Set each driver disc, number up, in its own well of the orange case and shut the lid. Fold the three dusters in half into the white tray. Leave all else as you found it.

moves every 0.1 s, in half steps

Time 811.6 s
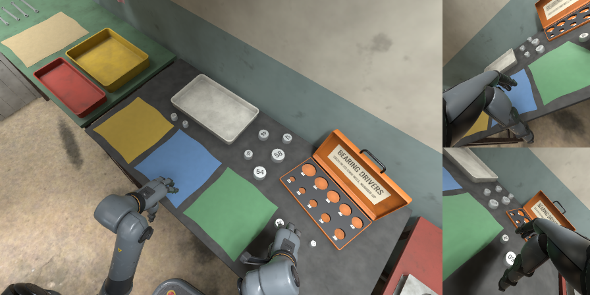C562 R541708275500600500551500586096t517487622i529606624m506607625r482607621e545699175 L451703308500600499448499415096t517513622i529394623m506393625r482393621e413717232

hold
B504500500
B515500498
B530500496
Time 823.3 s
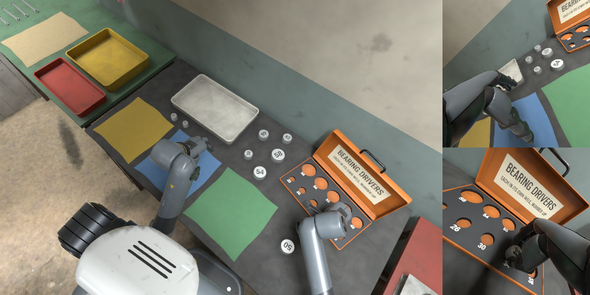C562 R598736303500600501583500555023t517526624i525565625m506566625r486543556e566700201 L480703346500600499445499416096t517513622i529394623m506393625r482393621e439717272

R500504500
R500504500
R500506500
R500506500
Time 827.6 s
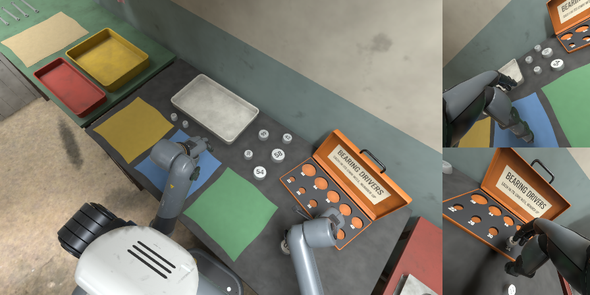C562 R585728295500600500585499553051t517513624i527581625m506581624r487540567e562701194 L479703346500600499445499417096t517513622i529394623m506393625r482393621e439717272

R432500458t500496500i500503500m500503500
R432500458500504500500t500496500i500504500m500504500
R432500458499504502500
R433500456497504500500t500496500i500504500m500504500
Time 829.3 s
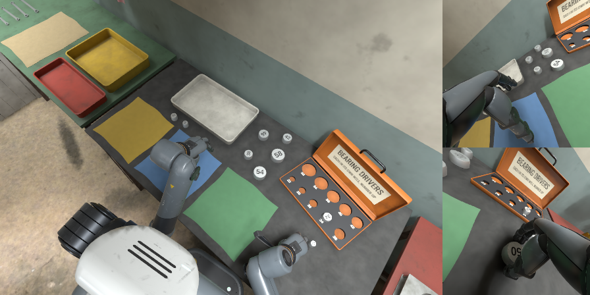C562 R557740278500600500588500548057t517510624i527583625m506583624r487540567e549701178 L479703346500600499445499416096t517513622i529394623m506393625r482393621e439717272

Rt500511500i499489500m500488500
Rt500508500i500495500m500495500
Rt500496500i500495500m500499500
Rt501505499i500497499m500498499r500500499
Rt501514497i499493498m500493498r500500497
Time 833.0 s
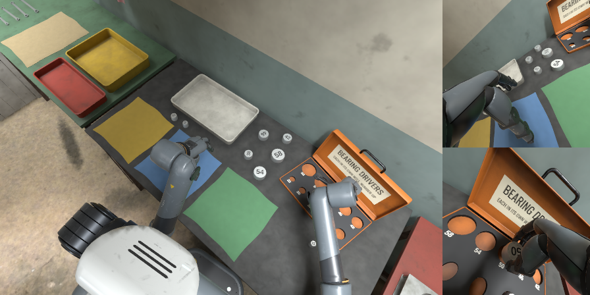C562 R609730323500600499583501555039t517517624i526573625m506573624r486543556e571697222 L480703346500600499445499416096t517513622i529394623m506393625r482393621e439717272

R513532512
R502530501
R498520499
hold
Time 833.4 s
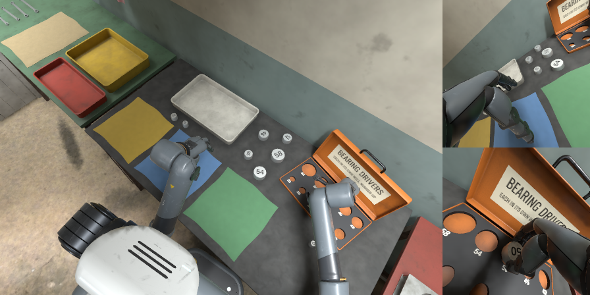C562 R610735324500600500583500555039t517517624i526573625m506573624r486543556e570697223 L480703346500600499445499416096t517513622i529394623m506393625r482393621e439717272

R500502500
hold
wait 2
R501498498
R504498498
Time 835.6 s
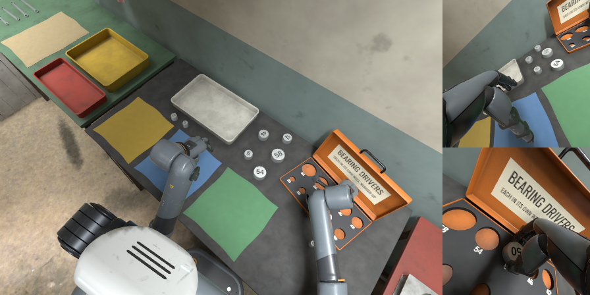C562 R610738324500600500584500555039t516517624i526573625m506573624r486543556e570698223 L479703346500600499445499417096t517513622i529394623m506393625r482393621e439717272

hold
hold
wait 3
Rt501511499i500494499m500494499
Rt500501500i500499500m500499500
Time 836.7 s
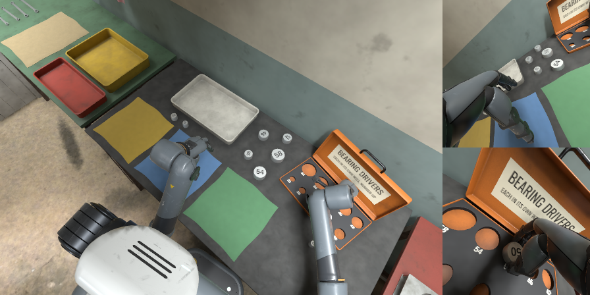C562 R610738324500600500584500555044t516515624i526575625m506576625r486543556e570698223 L479703346500600499445499416096t517513622i529394623m506393625r482393621e439717272

Rt501493500i501510500m500508500r500499503
Rt501491500m500508500r500499505
Rt501491500r500499505
Rt501498500r500499505
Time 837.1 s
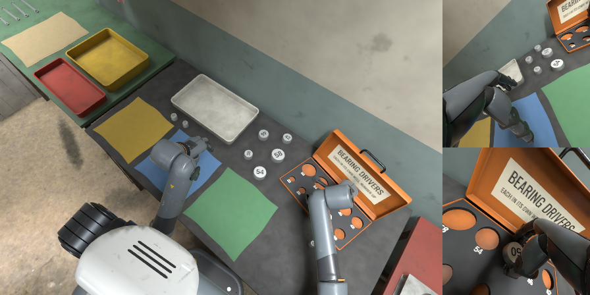C562 R611739324500600500584500555060t516507624i527584625m506583625r487542560e570698223 L480703346500600499445499416096t517513622i529394623m506393625r482393621e439717272

Rt500502500m500501500r500499505
Rr500499505
hold
Rt500502500i500499500m500499500
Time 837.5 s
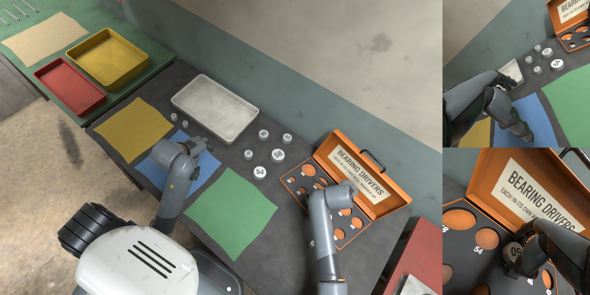C562 R610739324500600500584500555060t517508624i527585625m506584625r487541566e570698223 L479703346500600499445499417096t517513622i529394623m506393625r482393621e439717272

Rt500506500i500497500m500497500r500500499
R500498500t501509500i500496500m500496500r500500497
R500492500t500499500i500501500m500501500r500499501
R500480500
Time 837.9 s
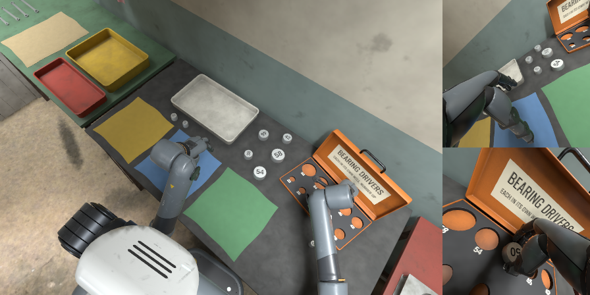C562 R611737324500600500584500555053t517513624i527583625m506582625r487540565e570698223 L480703346500600499445499416096t517513622i529394623m506393625r482393621e439717272

R500480500
hold
hold
hold
R500494500
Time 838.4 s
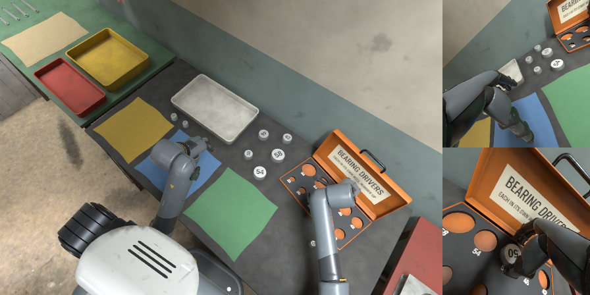C562 R611735324500600500584500555059t517509624i527584625m506584625r487540567e570698223 L480703346500600499445499416096t517513622i529394623m506393625r482393621e439717272

R498486499
R498472496
R494464491t500502500i500498500m500499500
R481470472t500503500i500499500m500498500r500501499
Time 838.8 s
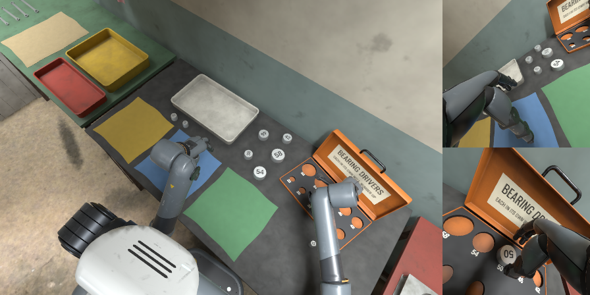C562 R609729322501600500583500555058t517509624i527584625m506584625r487540567e571697222 L480703346500600499445499416096t517513622i529394623m506393625r482393621e439717272

R468482452t500501500i500499500r500501500
R462494440t500502500i500499500
R461498437t501507500i500496500m500497500r500500498
R460500439t500499500i500501500m500499500r500499500
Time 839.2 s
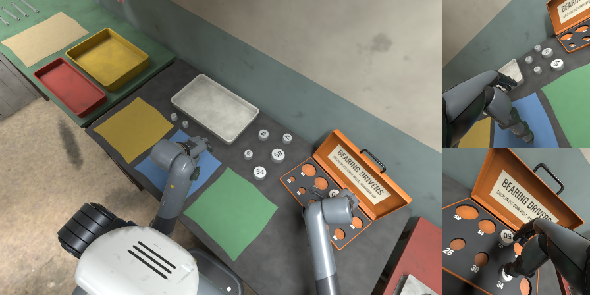C562 R601728310501600500583499555051t517514624i527582625m506581625r487541566e568699211 L480703346500600499445499417096t517513622i529394623m506393625r482393621e439717272

R461502442t500504500i500498500m500497500r500500499e486502438
R462500440t500501500i500498500r500500501e486498438
R460500439500500503500t500504500e480500439
R460500439t500508499i500496499m500496499r500500499e477498439
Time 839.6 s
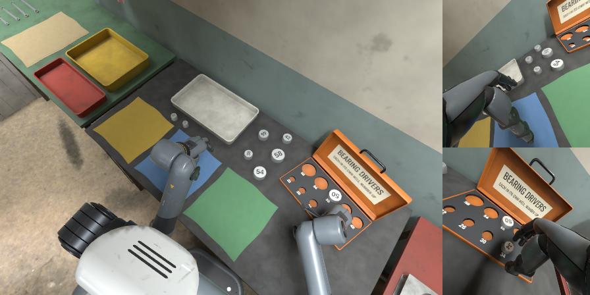C562 R592728297500600500583500555047t517516624i527580625m506579625r487540566e564700197 L480703346500600499445499417096t517513622i529394623m506393625r482393621e439717272

R459502441t500503500i500496500m500497500r500500501
R461502442t500502500i500498500r500500501
R462504443t500499500i500499500r500500501
R468522452t500502500i500499500m500499500
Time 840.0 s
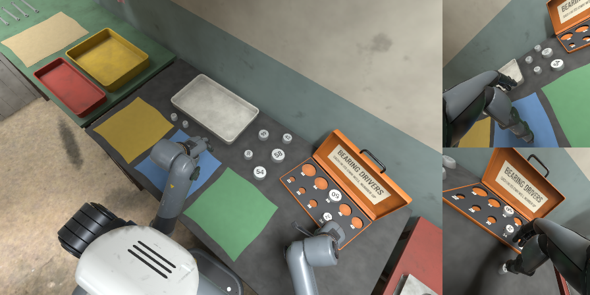C562 R583728284500600500583500556041t517519624i526577625m506576625r487540567e558698183 L479703346500600499445499417096t517513622i529394623m506393625r482393621e439717272

R477540464t500507499i500497500m500497499r500500498
R488546482t500501500i500499500m500499500r500500499
R496544495t500498500i500499500r500500501
R499532502r500500501
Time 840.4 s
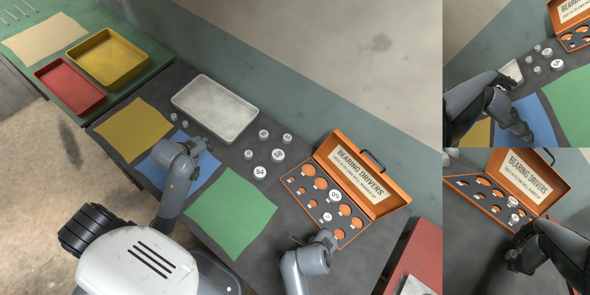C562 R581738281500600500583500556038t517520623i526575625m506575624r487540566e553698177 L480703346500600499445499417096t517513622i529394623m506393625r482393621e439717272

R499520502
R500508500
hold
R500500500
Rt500503500i500497500m500497500
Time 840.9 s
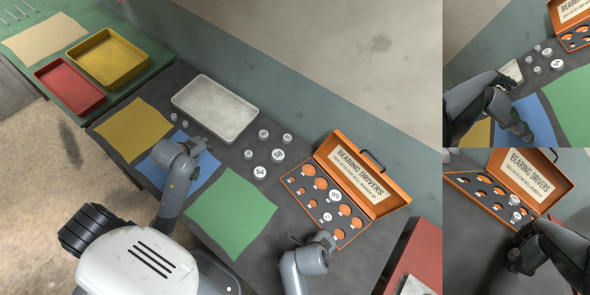C562 R581740281500600500583500556040t517519624i526575625m506575625r487540567e552698177 L480703346500600499445499416096t517513622i529394623m506393625r482393621e439717272

Rt500509500i499492500m500492500
Rt500512500i499488500m500488500
Rt500511500i499488500m500488500
Rt500510500i499489500m500489500
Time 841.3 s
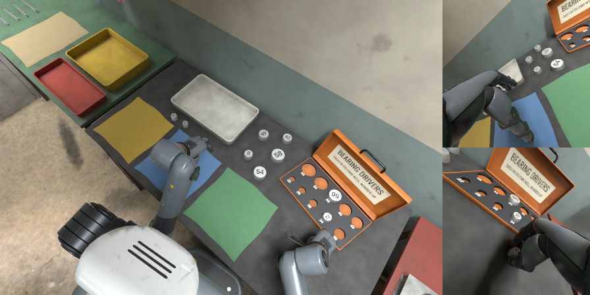C562 R581740281500600500583500556017t517530624i525563625m506563625r487540567e552698177 L479703346500600499445499416096t517513622i529394623m506393625r482393621e439717272

Rt500503499i500498499m500498499
Rt501508497i500498498m500497497r500500498
Rt502514495i500496498m500495497r500500497
Ri500495498m500494497
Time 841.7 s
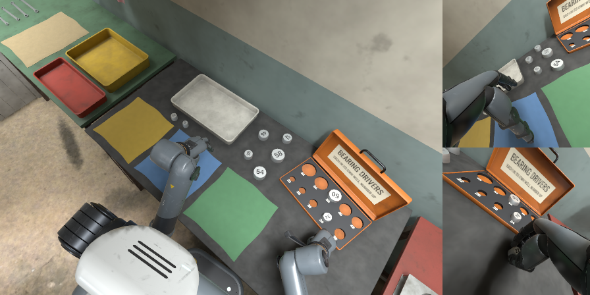C562 R581740281500600500583500556014t517532623i525562624m506563624r487540565e552698177 L480703346500600499445499416096t517513622i529394623m506393625r482393621e439717272

Rt501513496i499493498m500493497r500500497
Rr500500497
hold
Rr500500497
hold
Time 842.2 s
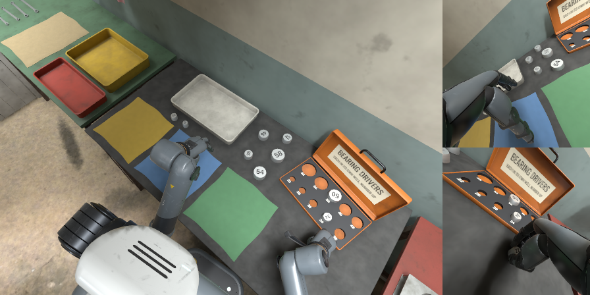C562 R581740281500600500583500556014t517532623i525562624m506563624r487540561e552698177 L480703346500600499445499417096t517513622i529394623m506393625r482393621e439717272

R500494500
R500486500r500501497
R500474500e510492500
R499464502e513492502
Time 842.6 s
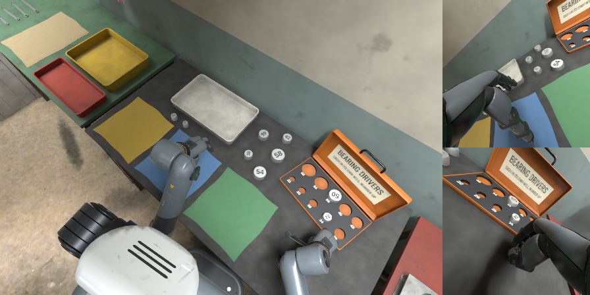C562 R581737281500600500583500556014t517532623i525562624m506563624r487541558e553698177 L479703346500600499445499416096t517513622i529394623m506393625r482393621e439717272

R498456513e517502517
R496452529m500493498r500501499e523510536
R493468547
R490486562500498500500
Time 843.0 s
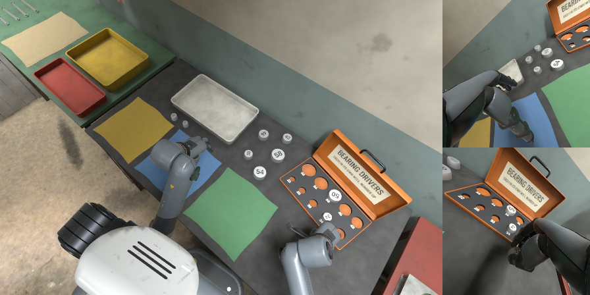C562 R580728287500600500583500556014t517532623i525562624m506563624r487542557e558699185 L480703346500600499445499417096t517513622i529394623m506393625r482393621e439717272

R488496568
R489498566500498500500
R490500565
R489498566500498500500
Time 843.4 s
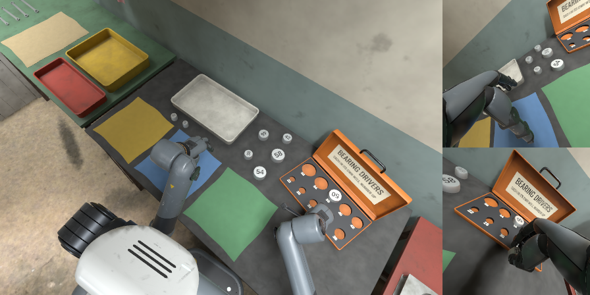C562 R578728301500600500582500557014t517532623i525562624m506563624r486542556e561703200 L480703346500600499445499416096t517513622i529394623m506393625r482393621e439717272

R489498566501498498500
R489498566501498498500
R489498566
R489498566500498500500e507496562
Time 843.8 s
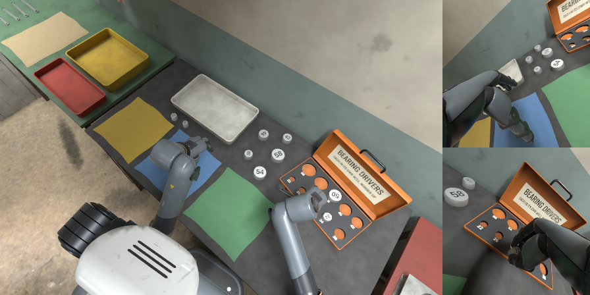C562 R576728316500600500582500557014t517532623i525562624m506563624r486542556e562705216 L480703346500600499445499416096t517513622i529394623m506393625r482393621e439717272

R489500566
R489498566503498500500
R490498565503498500500
R490500565
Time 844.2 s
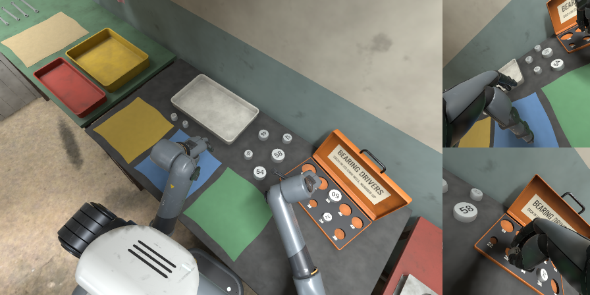C562 R574728330500600500581500558014t517532623i525562624m506563624r486542556e562703229 L480703346500600499445499416096t517513622i529394623m506393625r482393621e439717272

R490504565500498500500
R491510560
R494520540501498498500
R497530518
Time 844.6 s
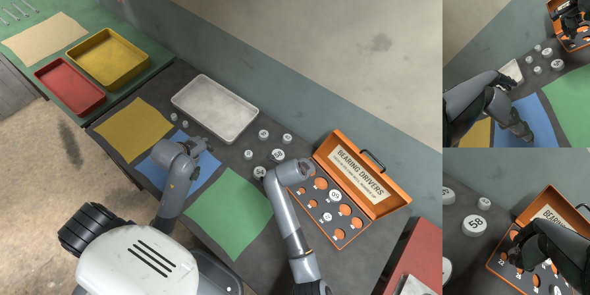C562 R572730343500600499581500559014t517532623i525562624m506563624r486542556e560701240 L479703346500600499445499416096t517513622i529394623m506393625r482393621e439717272

R499526504
R500518500
hold
hold
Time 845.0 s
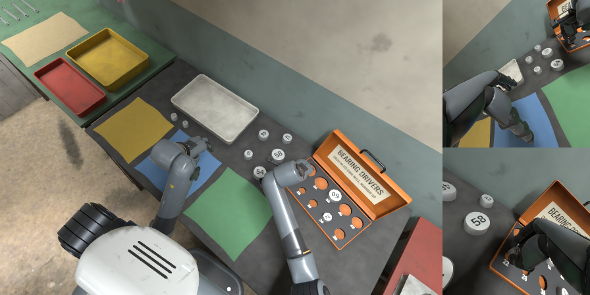C562 R572735343500600500580500559014t517532623i525562624m506563624r486542556e559702240 L480703346500600499445499416096t517513622i529394623m506393625r482393621e439717272

hold
hold
R500500497
R499500494
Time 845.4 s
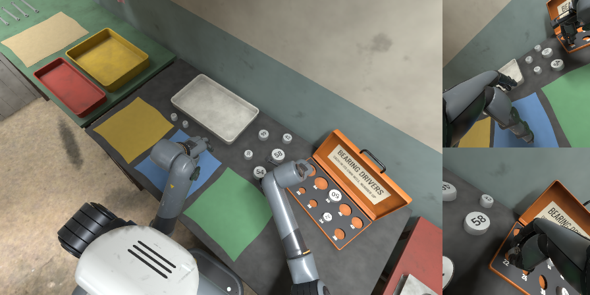C562 R572735343501600500580500559014t517532623i525562624m506563624r486542556e559702240 L480703346500600499445499417096t517513622i529394623m506393625r482393621e439717272

R501502496
R501504498
R500504500
R500504500
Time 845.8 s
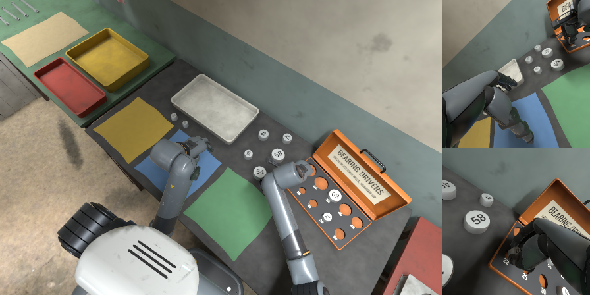C562 R572735343501600500580500559014t517532623i525562624m506563624r486542556e559702239 L480703346500600499445499417096t517513622i529394623m506393625r482393621e439717272

R500506500
hold
R498504499
R500504500
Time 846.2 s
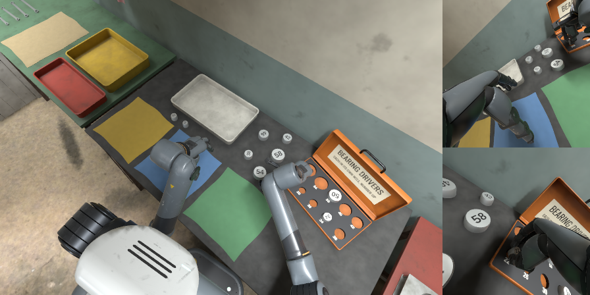C562 R572737342501600500580500559014t517532623i525562624m506563624r486542556e559703239 L480703346500600499445499416096t517513622i529394623m506393625r482393621e439717272

R499504502
R499504502t500512496m500492496
R500504500
R500504500
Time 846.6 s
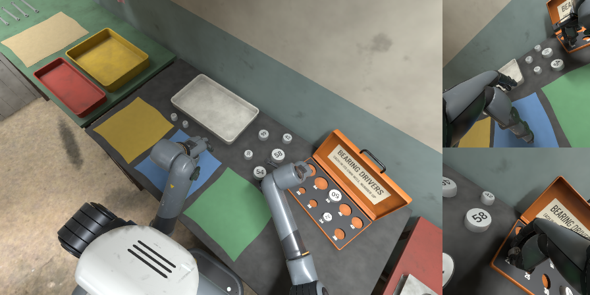C562 R572738343501600500580500559014t516531623i525561624m506562624r486542556e559703239 L479703346500600499445499416096t517513622i529394623m506393625r482393621e439717272

R500504500
R500506500
hold
R500504500
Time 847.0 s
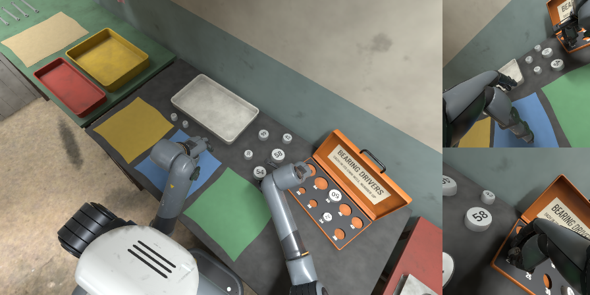C562 R572739343501600500580499559014t516531623i525561624m506562624r486542556e558703239 L479703346500600499445499416096t517513622i529394623m506393625r482393621e439717272

R500506500
R498506499
R498504499
R500506500
